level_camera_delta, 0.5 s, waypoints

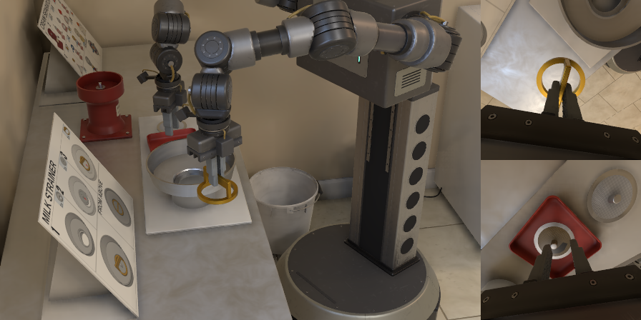R -209 936 1691, 0 100 0, 31 0 95, 32. L -71 831 1272, 0 100 0, 77 -1 64, 8. Base. Camera 1006, -1 53 85, 100 2 0

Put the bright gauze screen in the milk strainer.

R485490615500500500500 L500498501500500500492 B500500500
